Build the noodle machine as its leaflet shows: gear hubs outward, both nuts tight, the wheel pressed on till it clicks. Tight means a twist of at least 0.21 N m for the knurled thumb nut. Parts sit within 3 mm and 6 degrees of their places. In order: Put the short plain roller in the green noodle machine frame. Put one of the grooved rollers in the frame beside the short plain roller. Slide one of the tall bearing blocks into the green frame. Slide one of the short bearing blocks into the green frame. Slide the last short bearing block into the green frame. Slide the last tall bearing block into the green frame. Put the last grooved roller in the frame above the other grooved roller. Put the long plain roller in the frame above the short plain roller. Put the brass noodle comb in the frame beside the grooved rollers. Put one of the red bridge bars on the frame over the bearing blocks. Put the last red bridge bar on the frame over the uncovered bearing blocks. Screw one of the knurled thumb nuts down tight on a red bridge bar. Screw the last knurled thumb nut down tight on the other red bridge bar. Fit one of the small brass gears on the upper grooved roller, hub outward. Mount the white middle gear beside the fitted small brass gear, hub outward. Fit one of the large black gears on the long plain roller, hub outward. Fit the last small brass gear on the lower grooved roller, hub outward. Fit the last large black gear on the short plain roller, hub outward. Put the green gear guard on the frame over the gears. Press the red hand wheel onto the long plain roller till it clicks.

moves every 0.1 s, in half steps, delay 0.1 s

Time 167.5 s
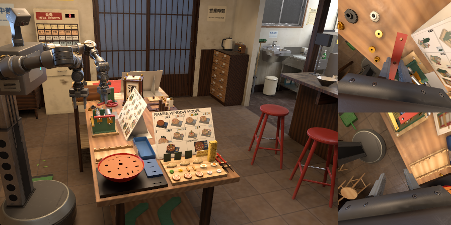C522 R364666659499600501600501505049e366572603 L376695768501600501578500438021e342594808

L503440382500568500500e547452420
L510464394500556500500
L514480410498546501500
L513500436498534501500
L507514460500524500500
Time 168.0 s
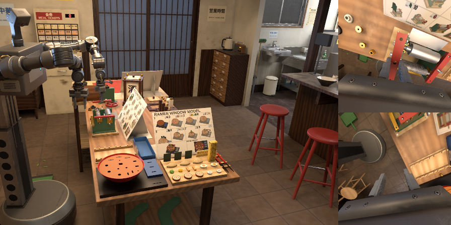C522 R364666659499600501600501505049e366572603 L378685743500600500539500408021e353585791

L503524481500512500500
L501530493
L500522500
hold
hold
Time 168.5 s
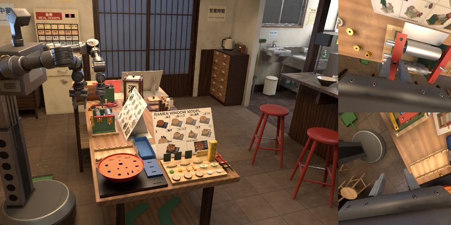C522 R364666659499600501600501505049e366572603 L379690739500600500532500405021e355588785

hold
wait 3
L500500500
L499504498
L497510499500502500500
L497512499
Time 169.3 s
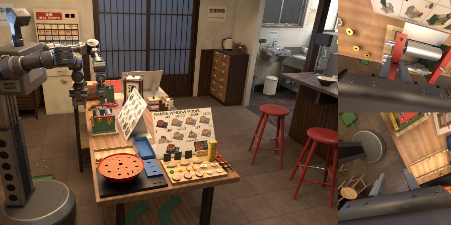C522 R364666659499600501600501505049e366572603 L379691739500600500532500405021e356589785

L500512500
L500510500
L499510498
L497510499
L499510498
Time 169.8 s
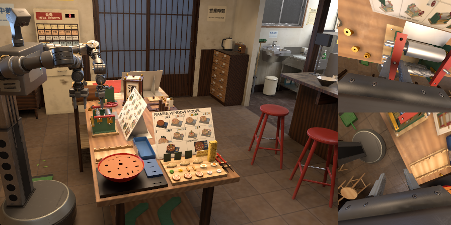C522 R364666659499600501600501505049e366572603 L378694739500600500531500405021e356591785

L500510500
L500510500
L500512500
L500512500
L500510500
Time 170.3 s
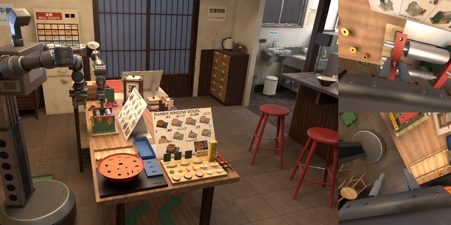C522 R364666659499600501600501505049e366572603 L378697739500600500531500405021e356593785

L498508501
L500498500 B500500500
hold
L500498500
hold
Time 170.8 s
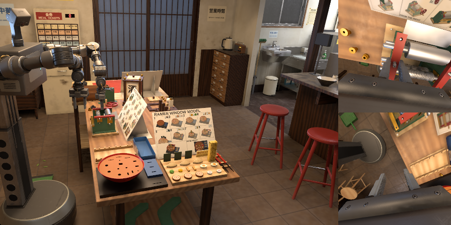C522 R364666659499600501600501505049e366572603 L379698739500600500531500405021e356594784

hold
hold
L497500499500500500510
L497500499500500500507
hold
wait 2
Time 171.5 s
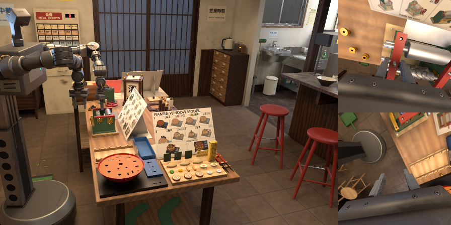C522 R364666659499600501600501505049e366572603 L378698739500600500531500405028e356594784

hold
L500482500
L500466500500498500500
L499458503500494500500
L493460505500488500519
L485460515500476500500
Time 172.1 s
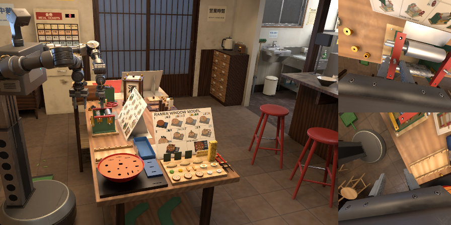C522 R364666659499600501600501505049e366572603 L378693739500600500532500405028e356591785

L473460529500460500500
L460474549501440502500
L450494566501426502500e463500567
L447522581500416500500e455516579
L446546589500410500500
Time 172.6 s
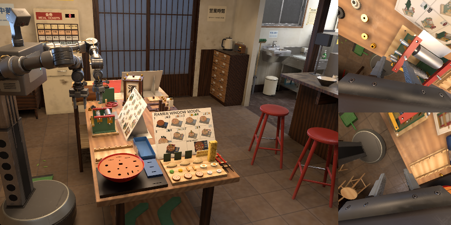C522 R364666659499600501600501505049e366572603 L371686747500600500565500424047e350588796

L449568591500406500500
L452584589501404502500
L458590580500408500500
L461590573500414500500
L464584560500424500500e454552541
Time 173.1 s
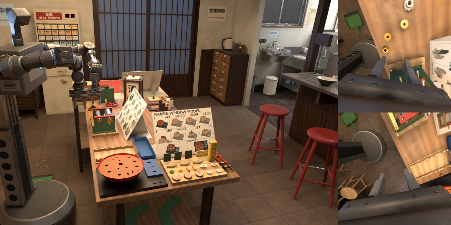C522 R364666659499600501600501505049e366572603 L359704770500600500600500498047e334603816

L470574547500434500500e464544528
L476558531500448500500e475536517
L484546520500460500500e482530510
L489536511500474500500
L495526504500486500500
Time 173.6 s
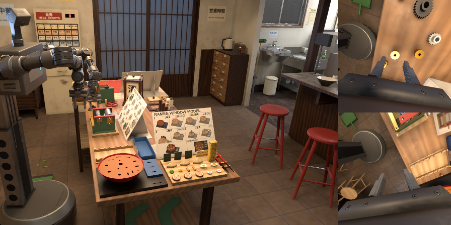C522 R364666659499600501600501505049e366572603 L353719779499600500591501542047e329611820

L498514501
hold
hold
L499500498
hold
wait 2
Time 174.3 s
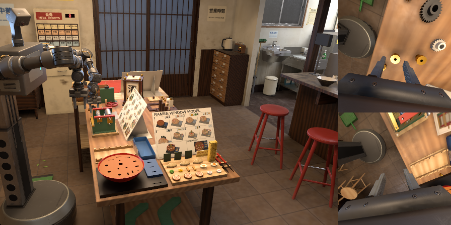C522 R364666659499600501600501505049e366572603 L352723779499600500588501547047e329613820

L500514500
L502528499501498497500
L500538500
L503534501
L500522500
hold
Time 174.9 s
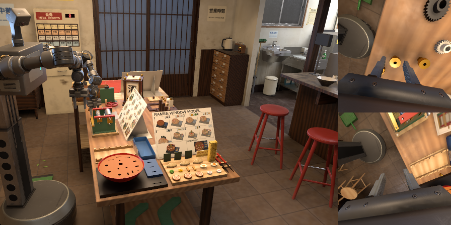C522 R364666659499600501600501505049e366572603 L352729779500600500588500548047e329618819

hold
L498498501500500500460
L500500500500500500460
L500500500500500500460
L500500500500500500460
L498500501500500500471
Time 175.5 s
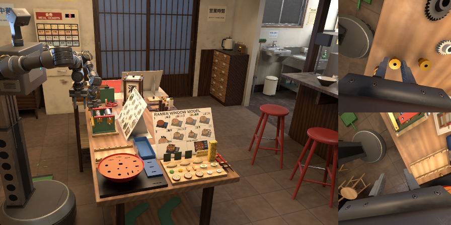C522 R364666659499600501600501505049e366572603 L353730779500600500588499548029e329618818

hold
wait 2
L501482497
L501464493
L507438480
L511420465e523450493
